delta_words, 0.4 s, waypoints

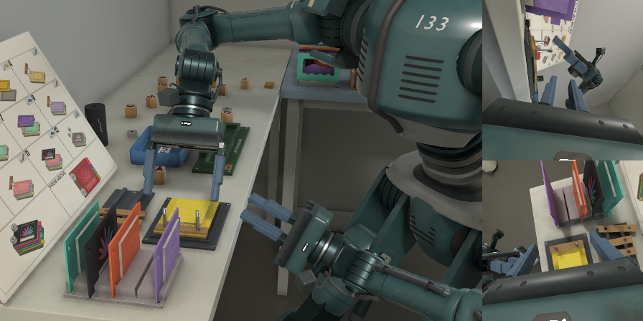R -89 426 811, -9 82 -56, -99 -1 15, 100. L 27 460 816, -86 -35 36, 37 -93 -2, 23. Base. Camera 517, 1 42 91, 100 -2 0

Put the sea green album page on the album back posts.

R left 39 up 39 near 16 tipaway 0 close 42 L left 1 close 1 B500500500
